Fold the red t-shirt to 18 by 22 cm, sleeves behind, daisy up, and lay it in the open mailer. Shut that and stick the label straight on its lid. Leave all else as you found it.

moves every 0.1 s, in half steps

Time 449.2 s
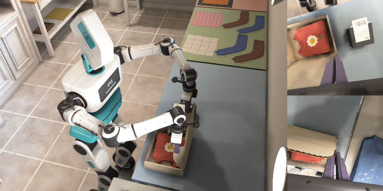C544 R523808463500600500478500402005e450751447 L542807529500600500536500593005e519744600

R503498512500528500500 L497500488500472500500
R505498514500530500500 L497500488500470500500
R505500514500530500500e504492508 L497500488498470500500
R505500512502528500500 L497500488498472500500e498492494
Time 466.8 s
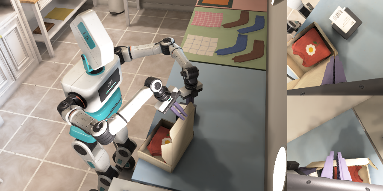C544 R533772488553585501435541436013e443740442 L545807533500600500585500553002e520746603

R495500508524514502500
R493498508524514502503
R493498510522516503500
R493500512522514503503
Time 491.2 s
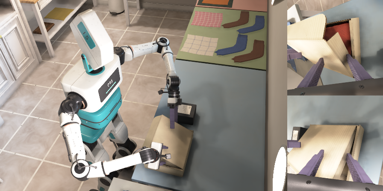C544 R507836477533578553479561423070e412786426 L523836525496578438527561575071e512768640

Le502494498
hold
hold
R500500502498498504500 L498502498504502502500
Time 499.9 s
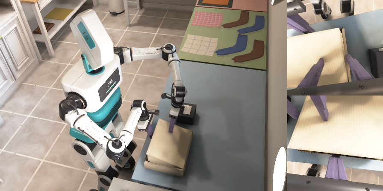C544 R491847516522597492469500405000e449781451 L520839527484598489529515595071e521760608

R504496500
hold
hold
hold
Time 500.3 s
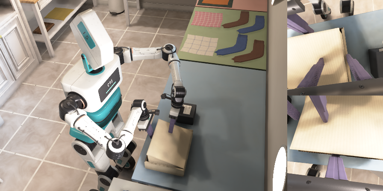C544 R491847516522597493469500405000e449781450 L520840527485598490529514595071e521760607

hold
L498504502
L498506502
R502500500 L498508502
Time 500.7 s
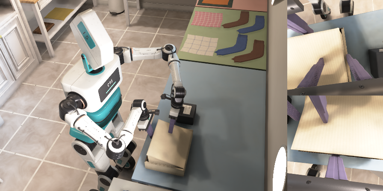C544 R491847516523597493469500405000e449781450 L520841528485598490529514595071e521760607

L498508500
R500500500 L498508500
L498508500
R498500500 L496508502
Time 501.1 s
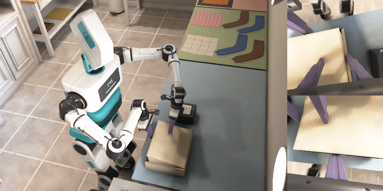C544 R491847516523597493469500405000e449781450 L520842528485598490529514595071e521761607

R496500500 L496510502
R494498502 L498510502
R490496505 L498508500
R486490505 L498508500
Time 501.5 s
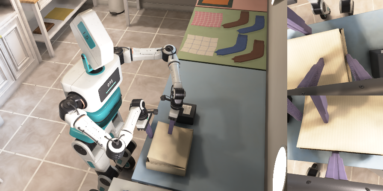C544 R489846516523597492469500405000e449781450 L519843528485598490529514595071e521761607

R482484503 L498510500
R486474499500500502500 L498508500
R490468493500500504500 L500506500
R491468485502500504500 L500506500
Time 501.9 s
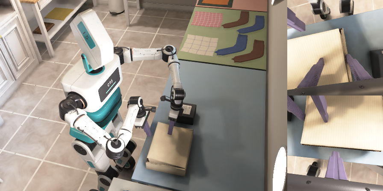C544 R486840516522597493469500405000e449779449 L519844528484598490529514595071e521762607

R493472478502500506500 L500506500
R496476470502500508500
R502480464502500508500
R509482455502500508500
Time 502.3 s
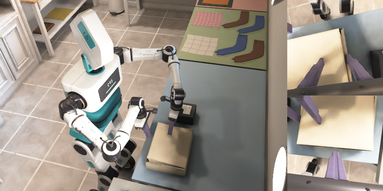C544 R486835509517598495469500405000e446775444 L519845528484598490529514595071e521762607

R513486451502500508500
R513494453500500506500
R513504457
R516510461 L500502500
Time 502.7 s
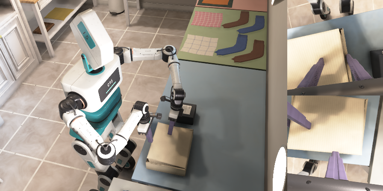C544 R489834499513599496469500405000e441773439 L519845528484598490529514595071e521762607

R514514467500500500500
R509512479
hold
hold
hold
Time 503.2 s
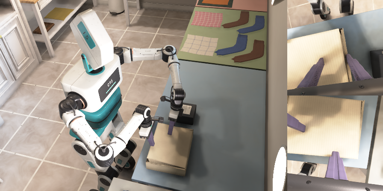C544 R491836495513599496469500405000e438774437 L519845528484598490529514595071e521762607

R507502510500498502500
R511506519
R513508523500496502500
R513508521502496502500 L500500500500500500496
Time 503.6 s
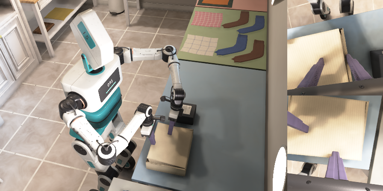C544 R493837498512599496471499404000e442775440 L519845528484598490529514595071e521762607

R511508517502496502500 L500494500
R507510516 L500484502498498500492
R505512512500498502500 L502476502496498498500
R502512508500498502500 L502476504496498498495
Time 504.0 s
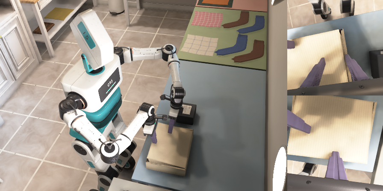C544 R494839502510599497473500404000e444776443 L519842528485598489529515595063e521761609

R502514506 L502476506496496500500
R500516506 L502474508494494500492
R500520506 L503472510488492499500
R500522506 L503474514484488497492
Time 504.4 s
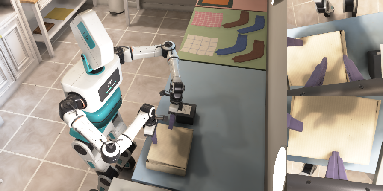C544 R495843503510599497473500404000e445778444 L520836530486597482525521595050e520759616

R500520504 L503472522482486497500
R500518502 L502470528482488497492
R500514502 L502470534482488497500
R502510502 L502470540482488499492
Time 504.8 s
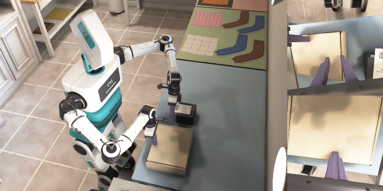C544 R495846503510599497473500404000e445779444 L520831535491595470517532593034e516758632

L503468544482488499500
R500504500 L503468544484488499500
L502480528490492499500
hold
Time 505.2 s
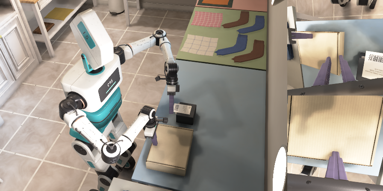C544 R495847504510599497473500404000e445780444 L520824544496590456509544590026e508759647

hold
hold
hold
Re500500500 Le500512500
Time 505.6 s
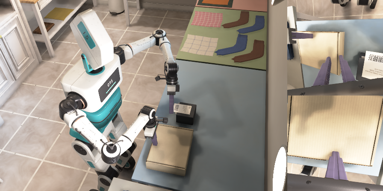C544 R495847504510599497473500404000e444780444 L520824544496590457509544590026e508759647

Le498528502
Le498538500
Le498542498
Le498540496
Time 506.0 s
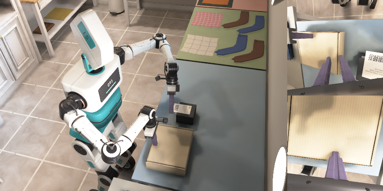C544 R495847504510599497473500404000e444780444 L520824544496590457509544590026e508766647

Le496542498
Le496542494
Le496544492
Le494546492
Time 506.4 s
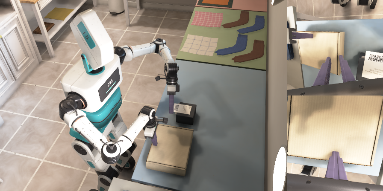C544 R495847504510599497473500404000e444780444 L520824544496590457509544590026e507775646

Le493548488
Le493550482
Le491552483
Le489552479
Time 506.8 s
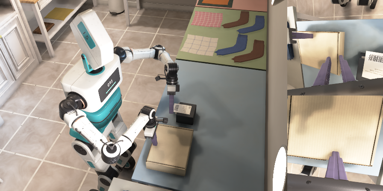C544 R495847504510599497473500404000e444780444 L521824544496590457509544590026e505786643

Le488554475
L500500500e486556473
R500496500 L501500514494494498500e473536510
R502492500 L502500534484488499500e454508561
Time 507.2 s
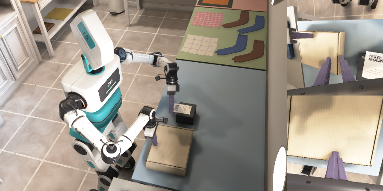C544 R495847503510599497473500404000e444779444 L521824545497589455507545589026e501796640

R502486500 L503500544480486497500
R502484498 L503500544480486497500
R502482494 L502500540480486497500e433472582
R503480492 L502502538480486497500e429470575
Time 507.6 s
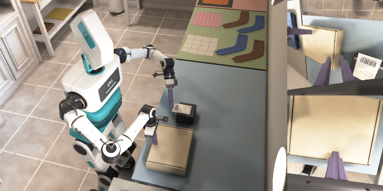C544 R495844503510599497473500404000e445778444 L521824555504581441499559581026e487792659

R511478485502500498500 L502504536482486497500e428480563
R519476477506500494500 L500504532482486497500e427500543
R528474466507500492500 L500504530482486497500
R537472454507500492500 L500504534482486497500
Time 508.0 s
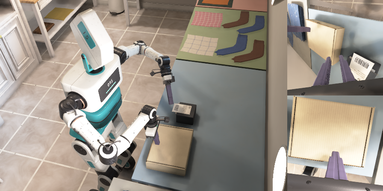C544 R499838498514599501473504404000e442775440 L521824562513571431493570571026e470792669

R545476447507498492500 L502508536480486497500
R547486449507498492500 L500512534480484497500
R545494455507500492500 L500514534480484497500
R542498459506500494500 L498516534480484497500
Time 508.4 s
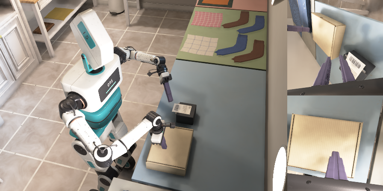C544 R509835487520598507474512404000e437774436 L521826570523559423488581558026e449803668

R536500466504500494500 L498522534480484497500
R532504474504500496500 L500524532480486497500
R527506478504500496500 L500524530480486497500
R523504483 L500524526480484497500
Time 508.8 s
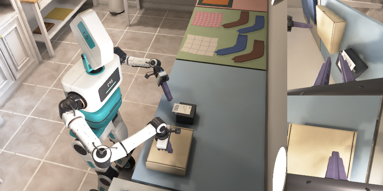C544 R516835481523597510475516404000e437775436 L521831577534546418484589543026e430809662

R519504487502500496500 L499522522480484497500
R515504491 L501520518480484497500
R509504491 L505520514482486497500
L504522508484490499500
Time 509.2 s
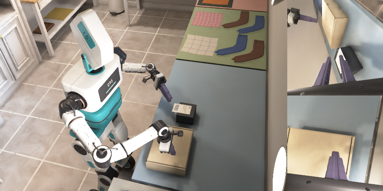C544 R519836478524596511475517405000e437775436 L521835581545532416482595527026e418814652

L504520506486492499500
L504520506488492499500
L504520506490492499500
L506520506490490499500
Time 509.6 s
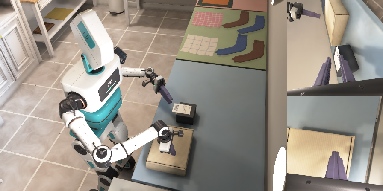C544 R520836478524596511475517405000e437775436 L522840583550523417482597516026e414818645

L506516504488490497500
L504512502490492497500
L504510500492494499500
L504508500
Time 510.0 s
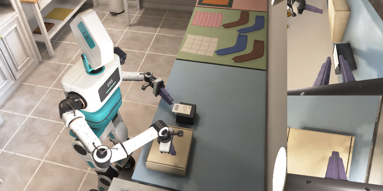C544 R520836478524596511475517405000e437775436 L523843583555517418483598508026e412821639

L504506498498498500500
L504506496498498500500
hold
hold
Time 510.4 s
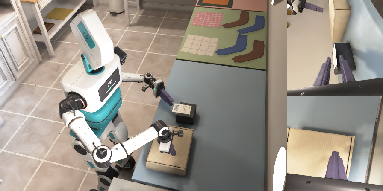C544 R520836478524596511475517405000e437775436 L524844582557515419483598506026e412822637

L502500500
hold
L500500500
L500500500
L502500498
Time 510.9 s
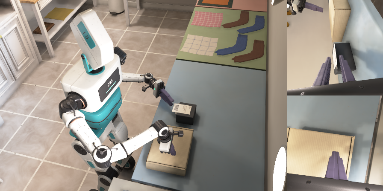C544 R520836478524596511475517405000e437775436 L524844582557515419483598506026e412822637

L506502494498500500497
L505502492
L507502490500500500500
L509502487
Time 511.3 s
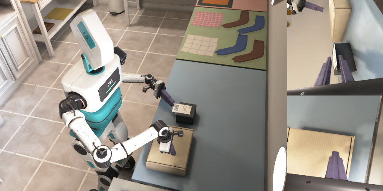C544 R520836478524596511475517405000e437775436 L525845581557514419483598505023e413823637

L509502485500500500497
L509504485
L509504487
L507502490
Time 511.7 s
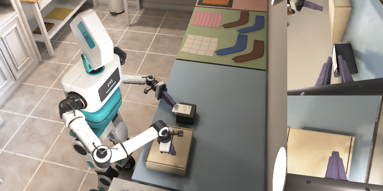C544 R520836478524596511475517405000e437775436 L528845578557514419483598505020e415824636

L505502490
L503502492
L504502496500500500497
hold
